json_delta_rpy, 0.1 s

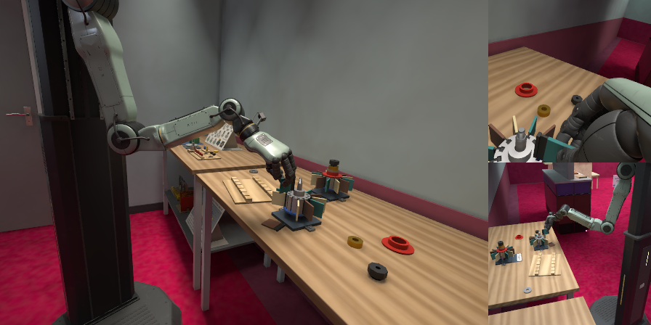R 552 356 155, 15 38 -91, 98 -18 9, 0, tips 20 47 149, 31 67 150, 7 65 150, -14 51 67. Base. Camera 923 -236 372, -66 71 -24, 73 69 6

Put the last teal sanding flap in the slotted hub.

{"arm": {"position": {"x": 1.7, "y": -0.8, "z": -3.3}}}
